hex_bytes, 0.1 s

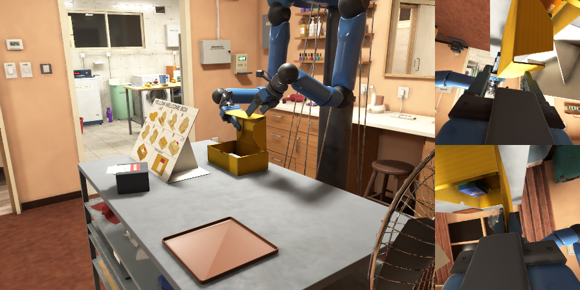R 96 330 1495, 41 53 -74, 88 0 48, 10. L 151 243 1394, -45 70 56, -78 0 -62, 70. Base. Camera 1316, -1 26 96, 100 3 0

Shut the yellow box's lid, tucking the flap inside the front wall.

8008008007FE807807FFF7FE802806800800800527800800800
